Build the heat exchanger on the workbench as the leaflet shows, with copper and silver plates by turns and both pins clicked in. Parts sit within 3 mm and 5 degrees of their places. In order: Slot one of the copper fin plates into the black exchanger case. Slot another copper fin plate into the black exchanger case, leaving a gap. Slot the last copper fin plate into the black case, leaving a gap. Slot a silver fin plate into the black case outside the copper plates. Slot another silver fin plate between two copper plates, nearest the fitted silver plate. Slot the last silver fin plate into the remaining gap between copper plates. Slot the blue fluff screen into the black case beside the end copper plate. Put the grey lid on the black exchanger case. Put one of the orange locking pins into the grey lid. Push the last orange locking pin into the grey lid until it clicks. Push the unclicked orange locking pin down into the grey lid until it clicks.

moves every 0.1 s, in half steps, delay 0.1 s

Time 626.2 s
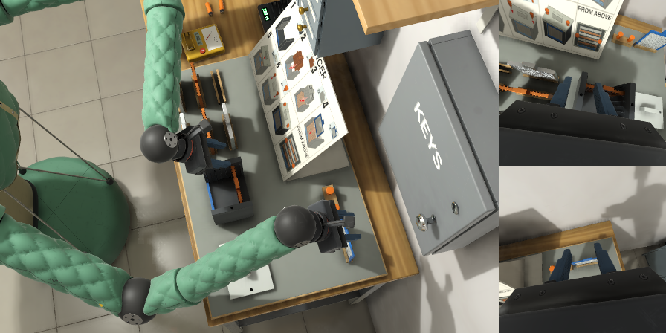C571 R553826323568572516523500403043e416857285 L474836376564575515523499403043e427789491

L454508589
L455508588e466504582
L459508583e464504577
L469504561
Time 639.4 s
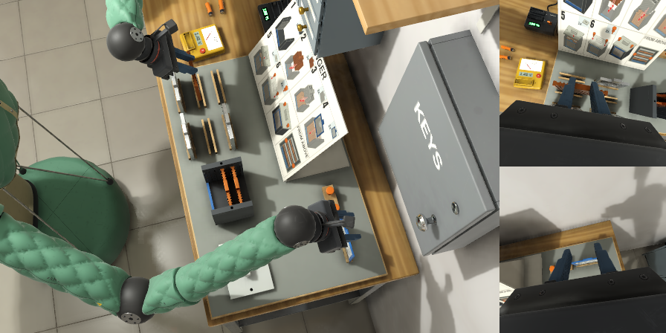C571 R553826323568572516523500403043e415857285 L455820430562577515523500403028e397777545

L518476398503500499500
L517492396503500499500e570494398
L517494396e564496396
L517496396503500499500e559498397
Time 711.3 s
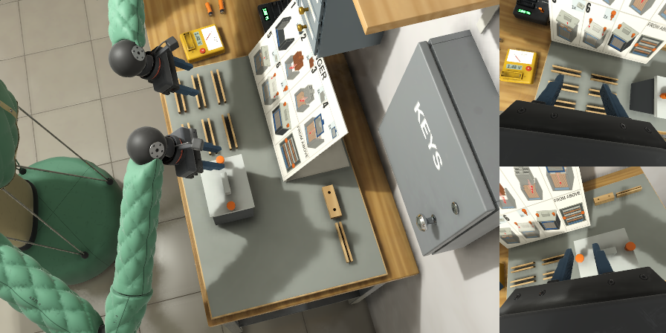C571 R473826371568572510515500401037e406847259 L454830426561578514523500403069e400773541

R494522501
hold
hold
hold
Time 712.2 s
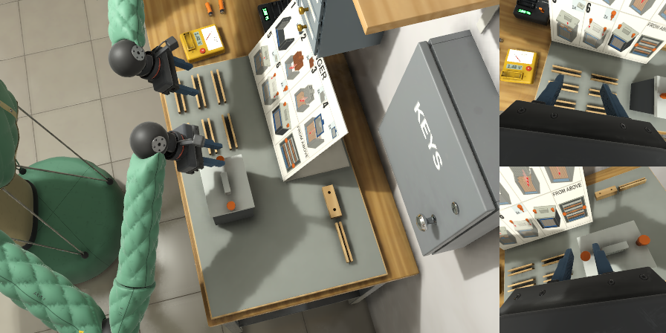C571 R473831372568572510515500401037e405849259 L454830426562578515523500403069e400773541

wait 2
R497512501
R497530501
R497538501
R497532501e487512494
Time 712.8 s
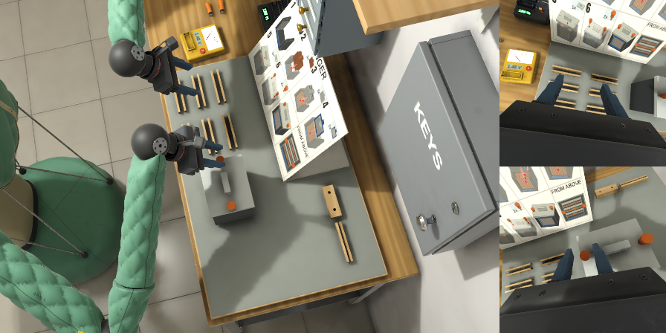C571 R473834372568572510515500401037e403850259 L454830426562578514523500403069e400773541

R497520501e493506496
hold
hold
hold
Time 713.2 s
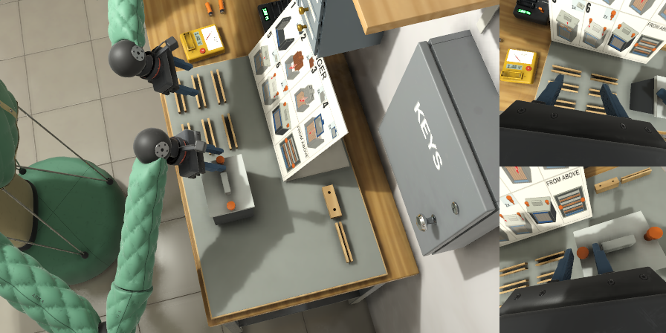C571 R473839372568572510515500401037e402852257 L454830426561578515523500403069e400774541

hold
hold
R497496501
hold
hold
R497496501498502499464
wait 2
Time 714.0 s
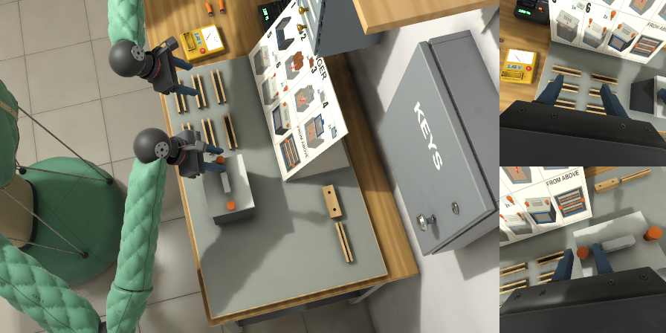C571 R473839371569572510514500401037e402852257 L454830426561578515523500403069e400774541

hold
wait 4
R497498501
R497502501
R497504501
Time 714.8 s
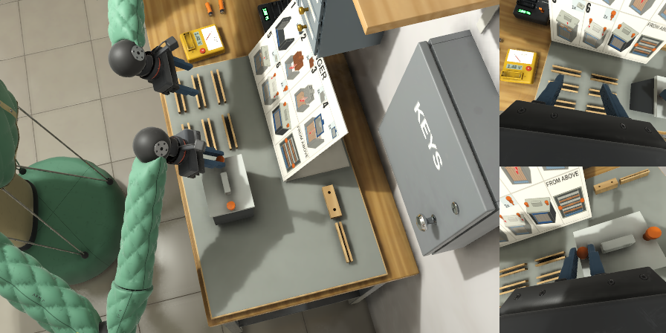C571 R473839371569572509514499401020e402852258 L454830426562578514523500403069e400774541

R497508501
R497512501
R497512501
R499512502
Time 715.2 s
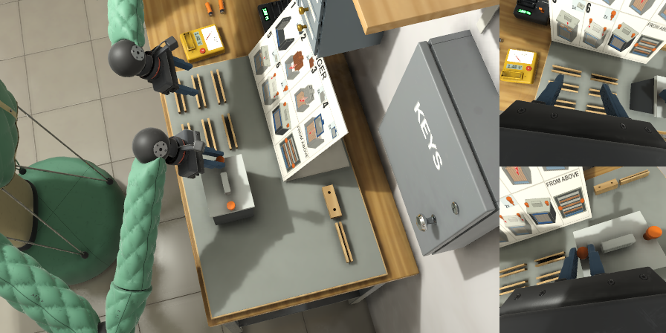C571 R473839371570571509514499401020e401852257 L453830426562577514523500403069e400774541

R499512502
hold
hold
R497498501
R497492501
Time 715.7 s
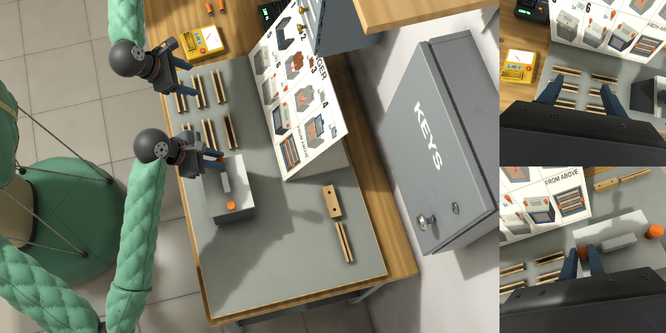C571 R473840371569572509514499401020e401852257 L454830426561578514523500403069e400774541

hold
hold
R497490501501500498500
hold
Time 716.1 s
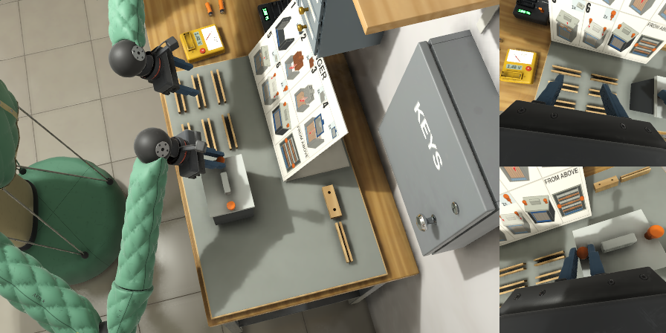C571 R473840371568572509514499401020e402852258 L454830426561578514523500403069e400774541

R496492502
hold
R496494502501500498516
hold
R496494502
hold
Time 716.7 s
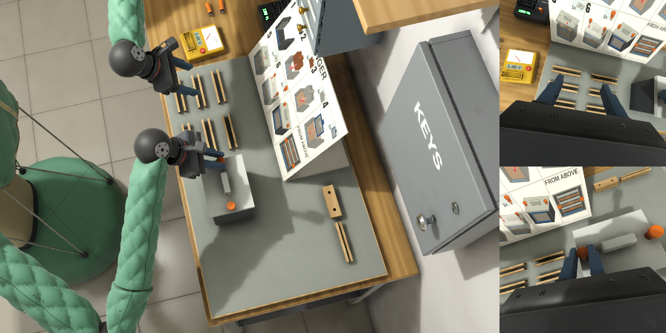C571 R473840371569572509514500401024e401852257 L454830426561578515523500403069e400773541

hold
hold
R499492502
R497476501
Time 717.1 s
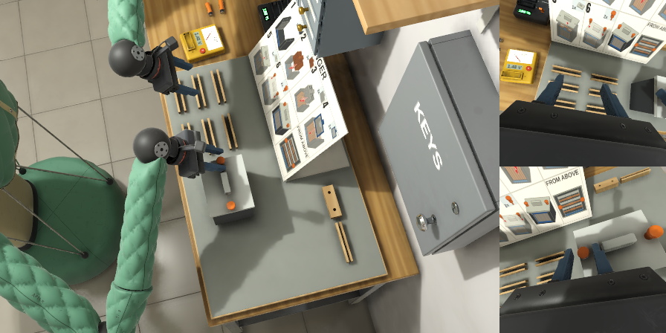C571 R473840372569572509514500401036e401852257 L454830426561578515523500403069e400774541

R498454496500500500503
R499432483
R500424462500498500513
R500434434
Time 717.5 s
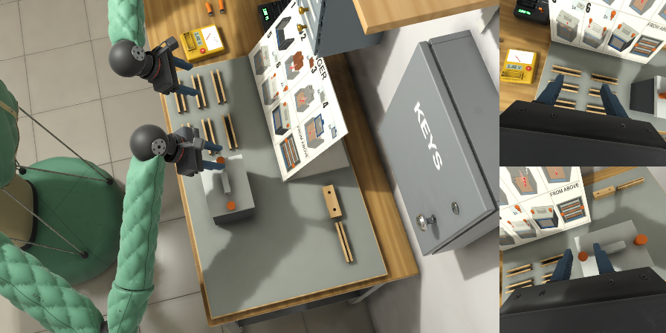C571 R473829369569572510514500401049e404849258 L454830426561578514523500403069e400773541

R501450414500500500510
R502458405
R503462403500500500507
R502464405
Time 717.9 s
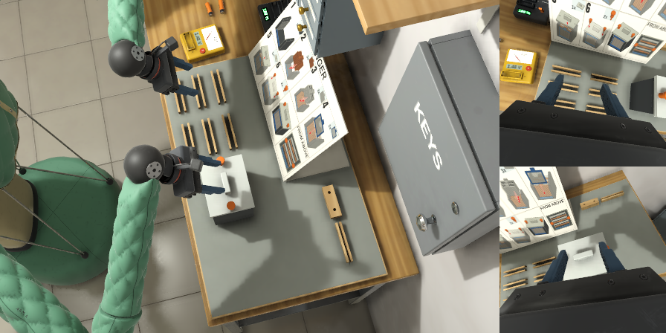C571 R474819351569572510514500401067e397840245 L453830426562577514523500403069e400773541

R502470405498500499504
R503478401
R503488403
R503496403
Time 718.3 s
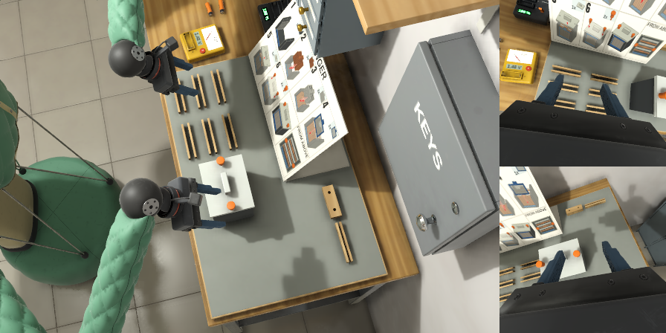C571 R475814327569572510515499401070e379830225 L454830426562577515523500403069e400774541

R502500417
R500500439e449468461
R500498462e470480479
R499498486
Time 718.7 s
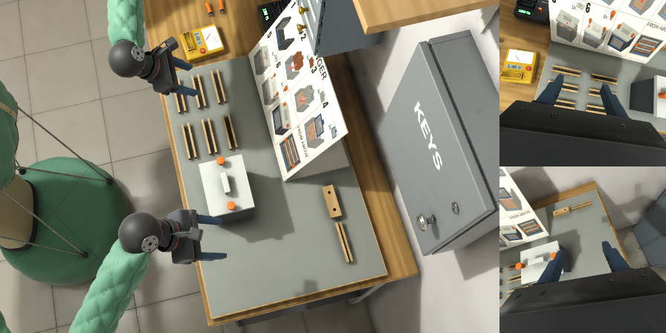C571 R475814313569572510515500401070e368823216 L453830426562577515523500403069e400774541

hold
hold
hold
hold
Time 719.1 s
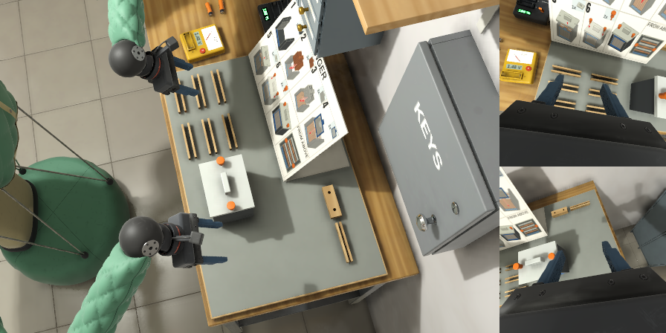C571 R475815312569572510515499401070e365822215 L454830426561578515523500403069e400774541

hold
hold
hold
hold
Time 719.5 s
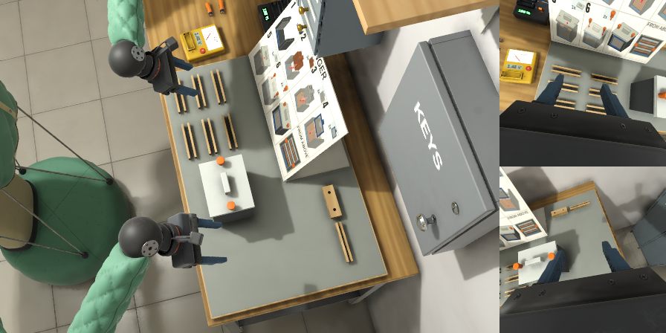C571 R475815312569572510514499401070e365822215 L454830426562577515523500403069e400773541

hold
hold
hold
hold
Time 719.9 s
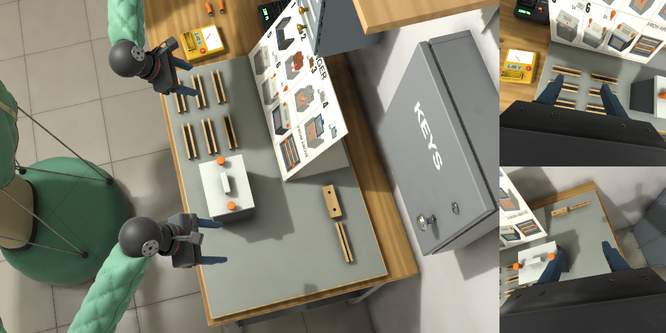C571 R475815312569572510514499401070e366822215 L454830426561578515523500403069e400774541

done
